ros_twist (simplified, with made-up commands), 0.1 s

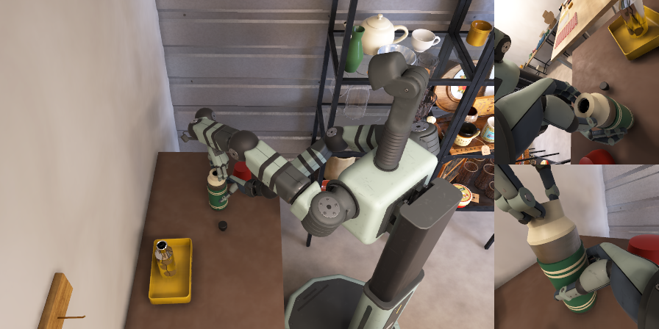R 524 244 73, 31 86 -41, 94 -33 1, 67, tips 12 -2 105, 18 80 107, 4 75 106, -10 75 103. L 521 242 184, 0 -1 -100, 98 -19 0, 44, tips 16 -9 105, 19 -67 105, 5 -64 105, -8 -36 46. Base. Camera -346 823 1425, 51 -42 -76, -64 -77 0

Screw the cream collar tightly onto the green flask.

right_twist: {linear: {x: 0.000, y: 0.000, z: 0.000}, angular: {x: 0.00, y: 0.00, z: 0.00}}
right_gripper: {position: 0.052}
right_thumb: {thumb_x: 0.000, thumb_y: 0.000, thumb_z: 0.000}
right_index: {index_x: 0.000, index_y: 0.000, index_z: 0.000}
right_middle: {middle_x: 0.000, middle_y: 0.000, middle_z: 0.000}
right_ring: {ring_x: 0.000, ring_y: 0.000, ring_z: 0.000}
left_twist: {linear: {x: -0.093, y: 0.053, z: 0.134}, angular: {x: 0.00, y: 0.00, z: 0.48}}
left_gripper: {position: 0.061}
left_thumb: {thumb_x: -0.006, thumb_y: 0.026, thumb_z: 0.000}
left_index: {index_x: -0.001, index_y: -0.041, index_z: 0.000}
left_middle: {middle_x: 0.000, middle_y: -0.038, middle_z: 0.000}
left_ring: {ring_x: 0.000, ring_y: 0.000, ring_z: 0.010}
cmd_vel: {linear: {x: 0.000, y: 0.000}, angular: {z: 0.00}}
